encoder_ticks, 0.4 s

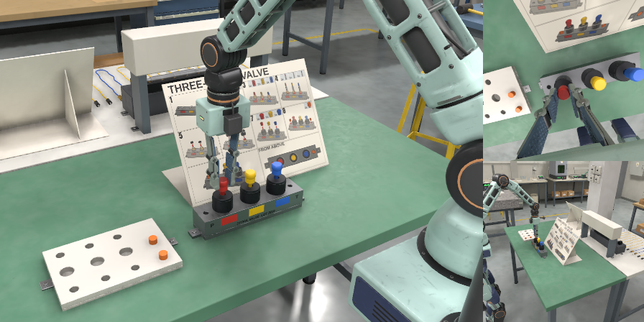R joints -22 36 -8 100 6 43 12, 521 142 130, 2 0 -100, -1 -100 0, 24. Torso joints 443. Base. Camera -267 583 695, 74 -46 -50, -52 -86 2
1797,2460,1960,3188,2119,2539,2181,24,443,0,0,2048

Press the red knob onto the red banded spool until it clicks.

1798,2462,1961,3187,2119,2539,2180,36,444,0,0,2048
